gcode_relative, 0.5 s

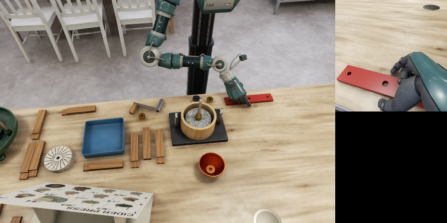R 394 144 15, -3 61 -79, 100 3 -1, 40, tips 15 9 124, 15 85 126, 6 43 73, -10 40 64, -21 39 58. Base. Camera 1123 -265 903, -61 2 -79, 7 100 -3

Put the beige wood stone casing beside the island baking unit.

G91 G1 X0.4 Y-0.2 Z19.4 A0.0 B0.0 C0.0 S40.4
M100 (index) 1.0 -0.2 0.0
M100 (ring) 0.0 0.0 1.7
